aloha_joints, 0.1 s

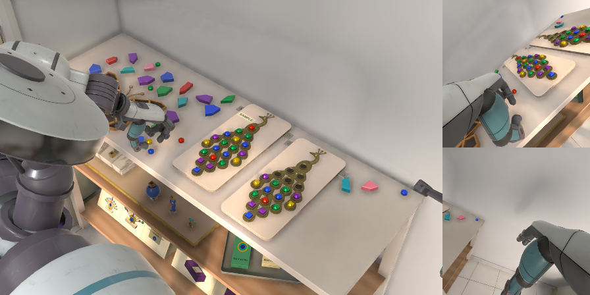R joints -22 112 44 113 73 -52 51, 719 -381 264, 0 0 -100, 100 0 0, 119, tips 21 -14 152, 30 130 154, 6 130 155. L joints 71 92 -73 126 42 -40 54, 544 442 38, 0 0 -100, -100 6 0, 15, tips 24 -33 133, 26 -82 135, 9 -55 92. Torso joints 447. Base. Camera 2 -543 1083, 45 56 -69, 77 -64 -1
[1.241, 1.599, -1.266, 2.198, 0.736, -0.696, 0.943, 0.12, 0.024, -0.033, 0.133, 0.026, -0.082, 0.135, 0.009, -0.055, 0.092, -0.385, 1.962, 0.776, 1.975, 1.271, -0.901, 0.888, 1.00, 0.021, -0.014, 0.152, 0.030, 0.130, 0.154, 0.006, 0.130, 0.155, 0.447, 0.000, 0.000, 0.000]

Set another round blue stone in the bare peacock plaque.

[1.219, 1.613, -1.282, 2.183, 0.703, -0.656, 0.966, 0.13, 0.024, -0.033, 0.133, 0.026, -0.082, 0.135, 0.009, -0.055, 0.092, -0.385, 1.963, 0.776, 1.974, 1.270, -0.902, 0.888, 1.00, 0.021, -0.014, 0.152, 0.030, 0.130, 0.154, 0.006, 0.130, 0.155, 0.447, 0.000, 0.000, 0.000]
